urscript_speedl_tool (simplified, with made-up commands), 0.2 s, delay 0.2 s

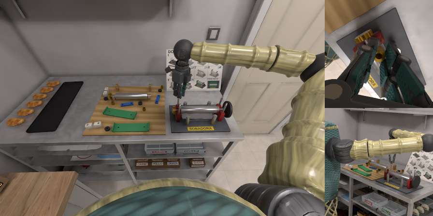R 92 456 564, 1 100 0, 69 0 73, 16. Base. Head -19 45. Camera 1498, 0 71 70, 100 0 0

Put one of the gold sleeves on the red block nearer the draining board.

speedl(in_tool([-0.002, 0.001, 0.026, 0.00, 0.00, 0.00]), a=5)
rq_move(235)
set_base([0.000, 0.000, 0.00])
set_head([0.00, 0.00])
